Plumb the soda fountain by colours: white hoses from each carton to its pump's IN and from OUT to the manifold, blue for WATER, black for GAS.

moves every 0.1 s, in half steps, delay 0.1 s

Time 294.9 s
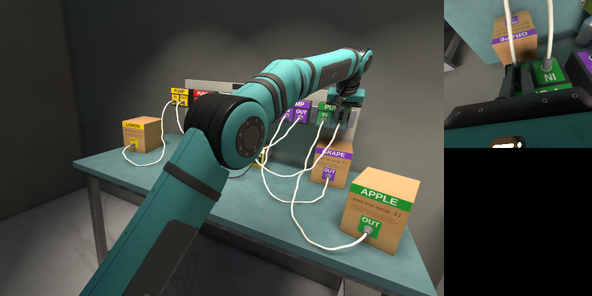C518 R614537461521588542412498548013

hold
hold
hold
hold
R511504528504502480500
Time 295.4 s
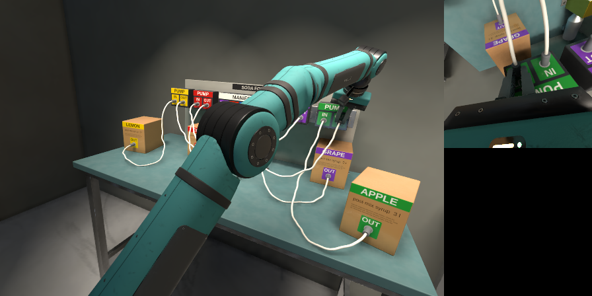C518 R615537461510587548413484547013

R513504529496502467500
R513504531490502455500
R513504531487502451500
R513504531487502451500
R513504531488502453500
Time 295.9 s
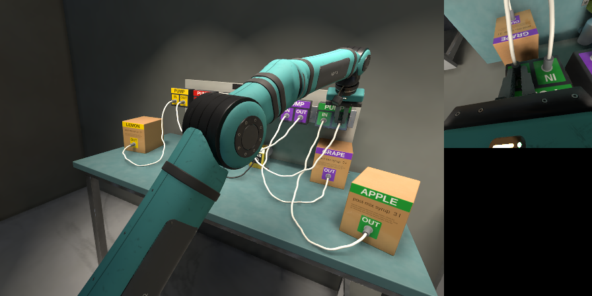C518 R615536461531588537413511548013

R513504529494500464500
R513504529
hold
hold
R515504529508500491500
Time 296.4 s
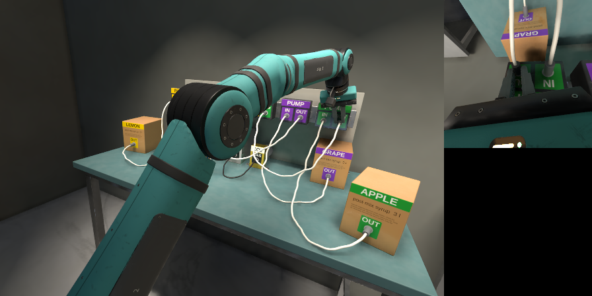C518 R614536461541585531415524547013

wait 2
R509502520505500493500
R502502509501500496500
R498500500498500498500
R495500493496500499500
R494500497
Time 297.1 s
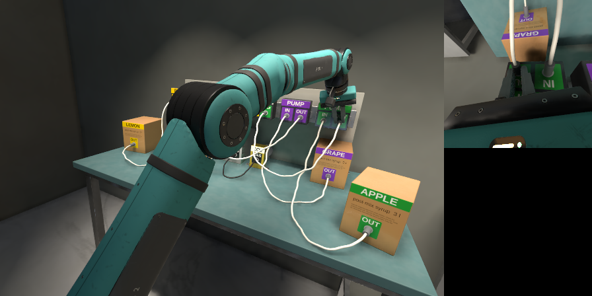C518 R614536461542585531415525546013

R498500502498500500500
R497500504500500500500
hold
hold
hold
